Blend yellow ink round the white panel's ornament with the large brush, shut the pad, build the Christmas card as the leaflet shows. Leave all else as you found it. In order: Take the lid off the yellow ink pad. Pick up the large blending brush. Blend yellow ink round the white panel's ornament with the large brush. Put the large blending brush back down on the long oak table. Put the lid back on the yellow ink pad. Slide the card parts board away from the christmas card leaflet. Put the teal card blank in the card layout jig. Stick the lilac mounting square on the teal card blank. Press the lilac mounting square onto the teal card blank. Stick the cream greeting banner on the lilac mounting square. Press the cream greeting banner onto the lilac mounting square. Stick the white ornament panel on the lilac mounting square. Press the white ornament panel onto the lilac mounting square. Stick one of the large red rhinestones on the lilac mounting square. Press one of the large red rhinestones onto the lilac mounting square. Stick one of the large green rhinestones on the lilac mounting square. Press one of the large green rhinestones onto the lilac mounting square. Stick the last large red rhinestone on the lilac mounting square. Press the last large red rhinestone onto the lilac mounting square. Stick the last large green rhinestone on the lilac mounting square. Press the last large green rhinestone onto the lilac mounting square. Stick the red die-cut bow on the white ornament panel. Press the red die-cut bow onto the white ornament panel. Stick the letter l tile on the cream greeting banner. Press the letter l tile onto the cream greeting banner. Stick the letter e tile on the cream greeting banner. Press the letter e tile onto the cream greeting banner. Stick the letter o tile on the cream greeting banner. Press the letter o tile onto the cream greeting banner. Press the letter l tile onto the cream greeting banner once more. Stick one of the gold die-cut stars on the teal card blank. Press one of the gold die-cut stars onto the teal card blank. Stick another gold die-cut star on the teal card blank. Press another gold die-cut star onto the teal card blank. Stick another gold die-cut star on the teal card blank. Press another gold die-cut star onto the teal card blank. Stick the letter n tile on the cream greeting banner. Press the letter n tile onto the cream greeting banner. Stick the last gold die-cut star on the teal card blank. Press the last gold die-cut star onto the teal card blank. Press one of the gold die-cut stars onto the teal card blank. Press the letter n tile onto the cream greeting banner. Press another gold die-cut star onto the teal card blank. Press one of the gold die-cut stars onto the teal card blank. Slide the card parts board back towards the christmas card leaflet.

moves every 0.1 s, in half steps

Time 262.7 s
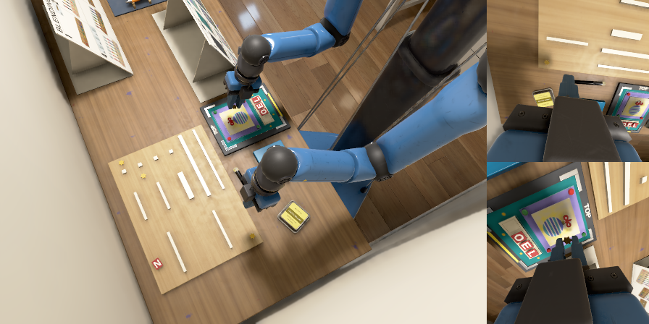C567 R507738393482598491407480470017e580705439 L516725308481598492458500591000e597702331

R562516590517480480500
R557516578514480480500
R551516564510482480500
R539512547508488484500
R525508531505492489500
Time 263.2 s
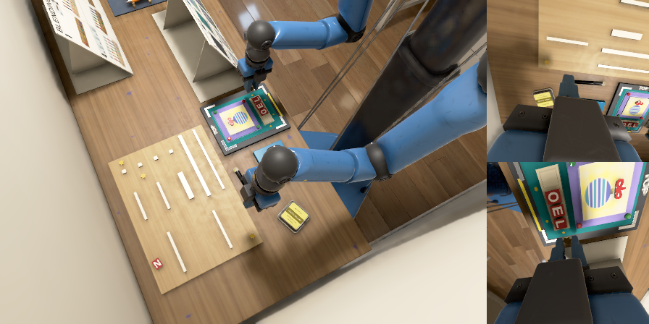C567 R520741410498600499411498455017e591703443 L516725308481598492458500591000e597702331

R512504515
hold
hold
hold
hold
R502528501
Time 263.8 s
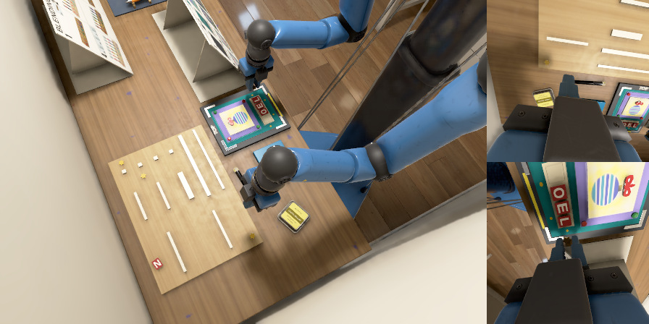C567 R521742412500600500411500454017e592703443 L516725308481598492458500591000e597702331

R504554502
R504548502
R502526501
R500512500
R500506500500500500510
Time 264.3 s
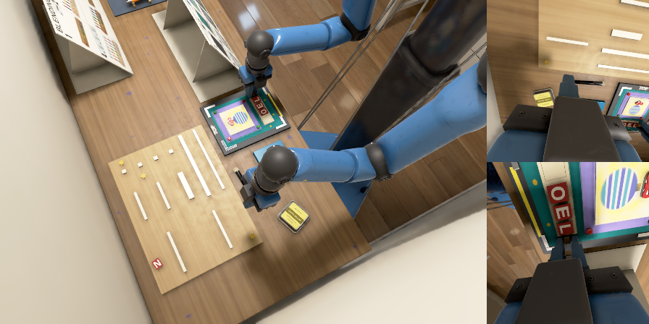C567 R522752412500600500411500454017e595702444 L516725308481598492458500591000e597702331

R500502500500500500506
hold
hold
R500498500
R500490496
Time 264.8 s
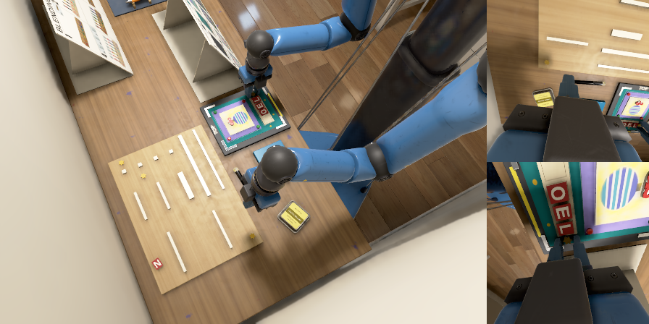C567 R522751412500600500411500454023e595702444 L516725308481598492458500591000e597702331

R501484494
R502488496
hold
hold
R500500500500500500484
hold
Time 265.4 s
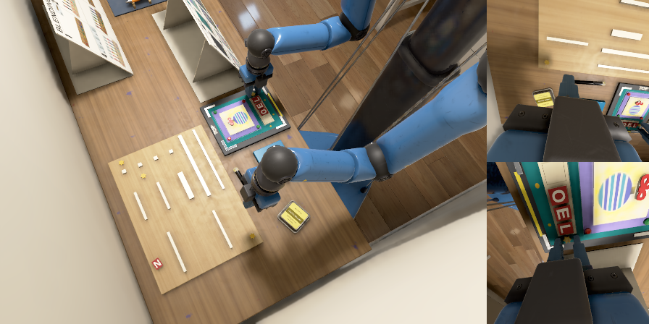C567 R522749411500600500411500454023e594702444 L516725308481598492458500591000e597702331

hold
hold
hold
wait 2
R500508500
R500516500
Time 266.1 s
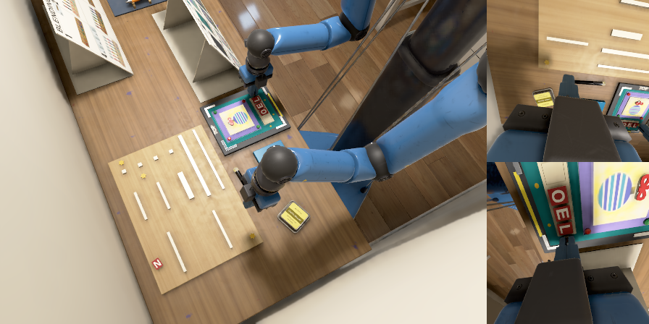C567 R522750411500600500411500454004e594702444 L516725308481598492458500591000e597702331

R500512500
hold
hold
hold
R500476496498504499523
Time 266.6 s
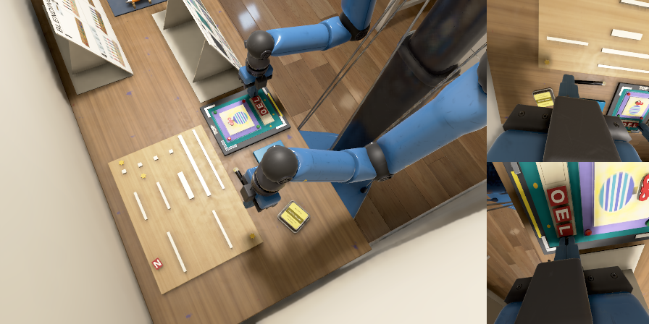C567 R522750411500600500411500454004e594702444 L516725308481598492458500591000e597702331

R501450489496510498500
R498450477493520496500
R496466464489530495500
R487476455487532495500
R476482450487532495500
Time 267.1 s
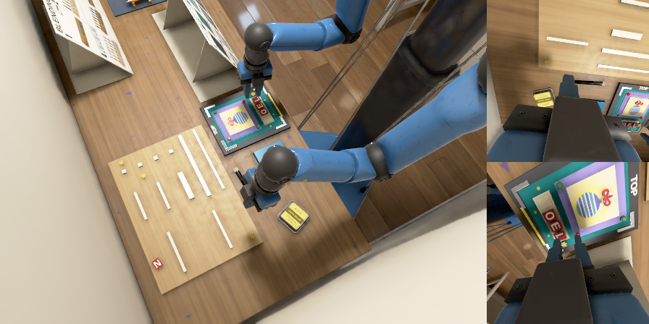C567 R520740402502600491403500476027e589704442 L516725308481598492458500591000e597702331

R464486443487534498500
R450488439487534498500
R440492433485532499500
R430494431487532500500
R423494430488530501500
